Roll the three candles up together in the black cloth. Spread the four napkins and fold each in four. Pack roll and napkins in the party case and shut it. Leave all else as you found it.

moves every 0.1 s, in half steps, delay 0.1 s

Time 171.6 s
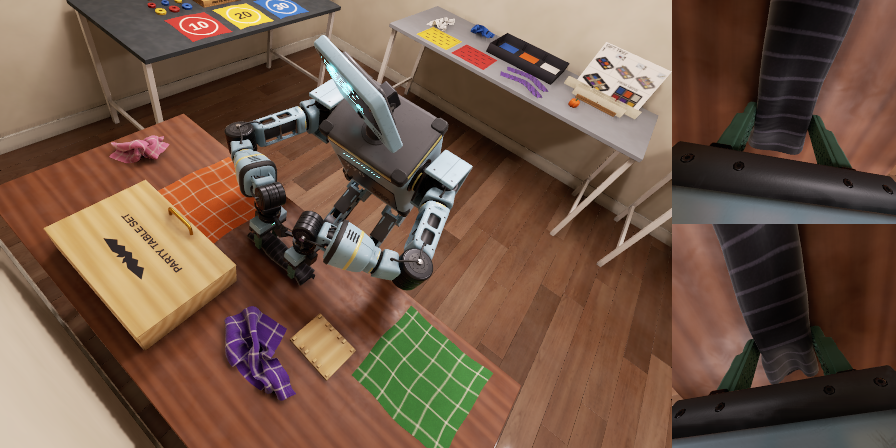C550 R493744430500600500434500425061e461702500 L520745406500600500566500575058e595701388

R502474501500502500497 L502474504500500500497
R503474502 L502474504
R502484501500500500497 L502484501500500500497
hold
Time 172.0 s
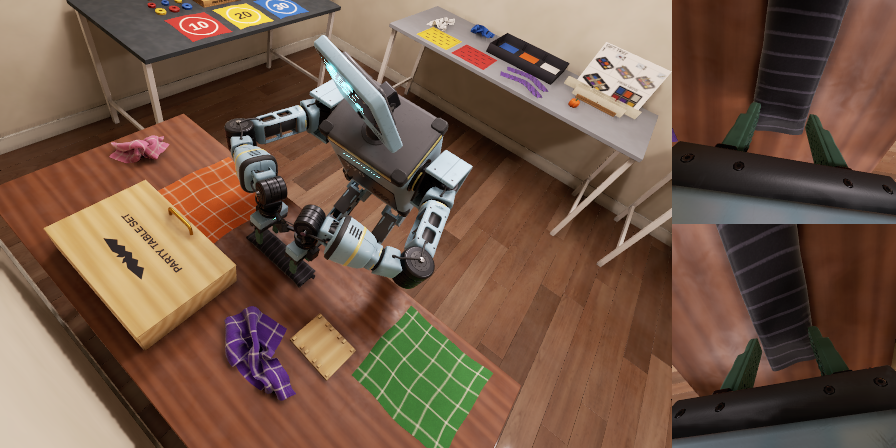C550 R493738431500600500433500425054e461698500 L521740407500600500566500575052e594699388

R500502500500500500497 L500500500500500500497
hold
R500500500500500500497 L500500500500500500497
hold
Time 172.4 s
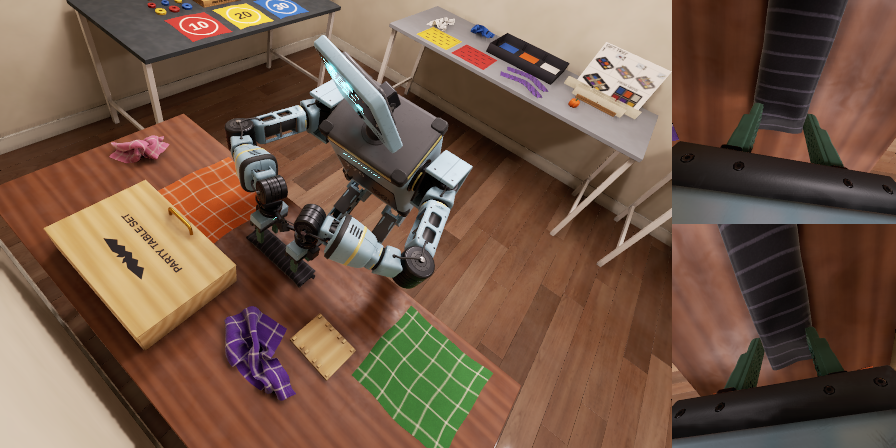C550 R493738431500600500434500425048e461698500 L521740407500600500566500575046e594698388

R500500500500500500497 L500500500500500500497
hold
R500500500500500500497 L500500500500500500497
hold
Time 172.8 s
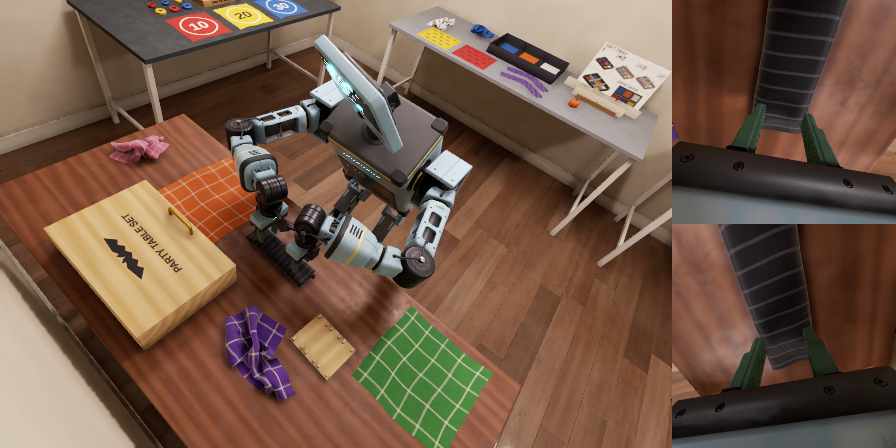C550 R493738431500600500434500425042e461698500 L521740407500600500566500575040e594698388

R500500500500500500497 L500500500500500500497
hold
R500500500500500500497 L500500500500500500497
hold
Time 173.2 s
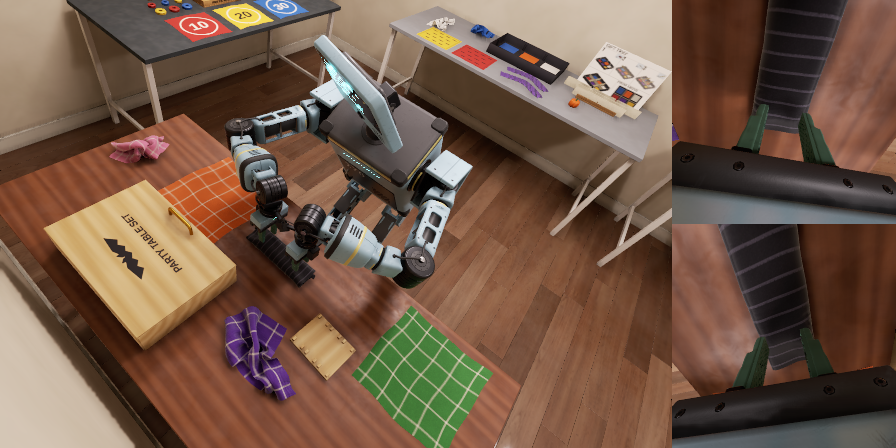C550 R493738431500600500434500425036e461698500 L521740407500600500566500575034e594698388

R500500500500500500497 L500500500500500500497
R500500500500500500540 L500500500500500500540
R500500500500500500540 L500500500500500500540
R500502500500500500540 L500502500500500500540
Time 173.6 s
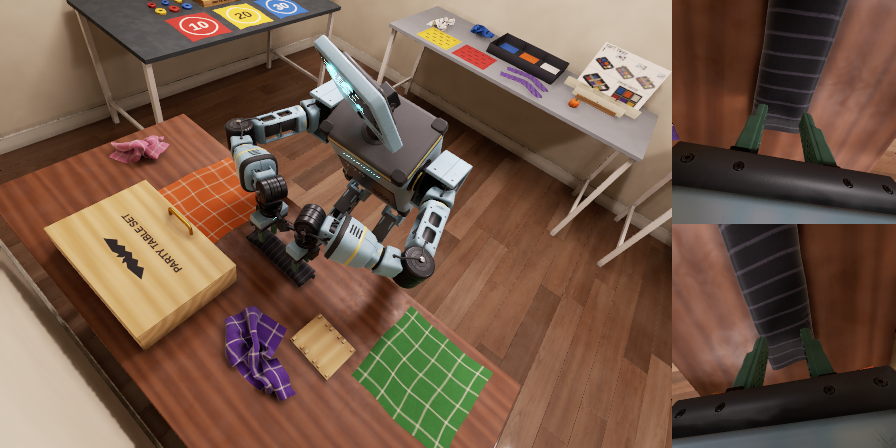C550 R493738431500600500434500425054e461698500 L521740407500600500566500575053e594698388

R500502500500500500536 L500502500500500500536
hold
hold
hold
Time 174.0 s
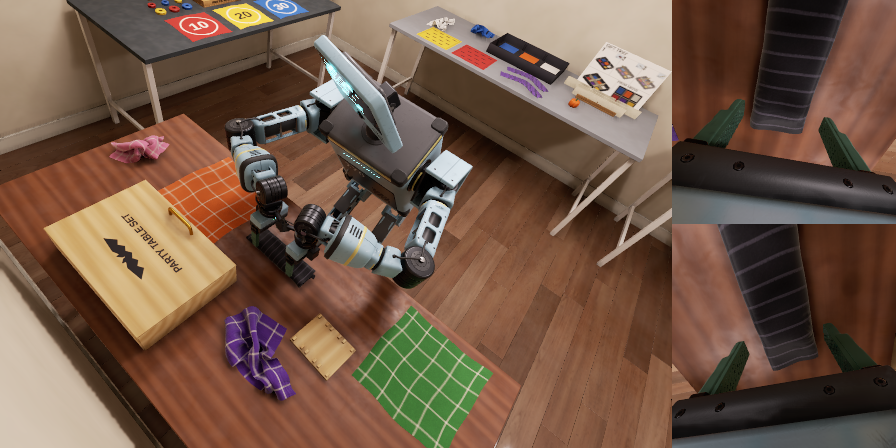C550 R493738431500600500434500425090e461698500 L521740407500600500566500575089e594698388

L498502499
R498502499
R498506499 L497504501
R498508499 L497506501
R498506499 L496508499
